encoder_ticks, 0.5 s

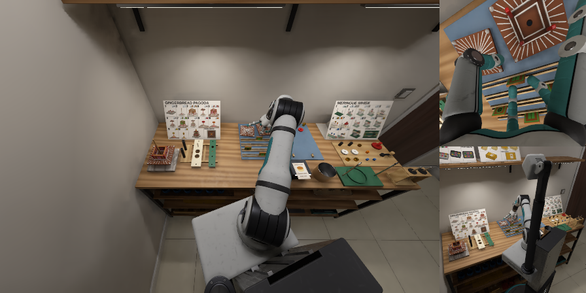R joints 39 62 65 13 41 140, 654 -432 965, 26 -2 -96, -96 13 -26, 56, tips 0 -36 146, 111 -36 131, 21 29 146, -21 29 146, -113 -37 129. Torso joints 821. Base. Camera 14 158 1761, 58 -22 -79, -35 -94 0
2491,2751,2790,2196,2512,3637,56,0,-36,146,111,-36,131,21,29,146,-21,29,146,-113,-37,129,821,0,0,2048

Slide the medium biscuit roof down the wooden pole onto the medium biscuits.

2551,2878,2585,2183,2558,3684,56,0,-36,146,114,-36,128,21,30,146,-21,29,146,-113,-37,129,821,0,0,2048
